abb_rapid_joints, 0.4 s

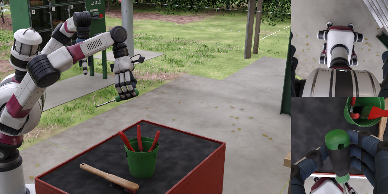R joints 169 30 46 68 113 102 -41, 634 -369 270, 18 -35 -92, -52 -83 21, 27, tips 0 -24 144, 23 16 146, 0 21 146, -23 22 146. L joints 161 16 88 82 138 108 -18, 459 34 274, 0 0 -100, 0 -100 0, 126, tips 0 76 145, 23 -74 147, 0 -74 147, -23 -74 147. Torso joints 110. Camera 471 -1799 777, 14 93 -34, 99 -16 -1
T_ROB_R: MoveAbsJ [169.5,29.7,46.3,68.4,113.4,101.9,-41.1], vmax, fine, tool0;
T_ROB_R: g_MoveTo 27.1;
T_ROB_R: Set_thumb [0.0,-24.0,144.3];
T_ROB_R: Set_index [23.0,15.7,146.2];
T_ROB_R: Set_middle [0.0,20.8,146.2];
T_ROB_R: Set_ring [-23.0,21.7,146.0];
T_ROB_L: MoveAbsJ [160.6,16.5,87.7,81.6,138.4,107.6,-18.0], vmax, fine, tool0;
T_ROB_L: g_MoveTo 126.1;
T_ROB_L: Set_thumb [0.0,75.7,144.9];
T_ROB_L: Set_index [23.0,-74.1,146.5];
T_ROB_L: Set_middle [0.0,-74.1,146.5];
T_ROB_L: Set_ring [-23.0,-74.1,146.5];
Set_torso [110.4];

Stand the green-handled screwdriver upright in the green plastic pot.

T_ROB_R: MoveAbsJ [169.6,42.4,63.9,91.8,82.4,108.9,-27.5], vmax, fine, tool0;
T_ROB_R: g_MoveTo 12.3;
T_ROB_R: Set_thumb [0.0,3.2,132.1];
T_ROB_R: Set_index [23.0,0.9,140.5];
T_ROB_R: Set_middle [0.0,5.0,141.3];
T_ROB_R: Set_ring [-23.0,7.0,141.1];
T_ROB_L: MoveAbsJ [160.7,16.4,87.7,81.6,138.4,107.6,-18.0], vmax, fine, tool0;
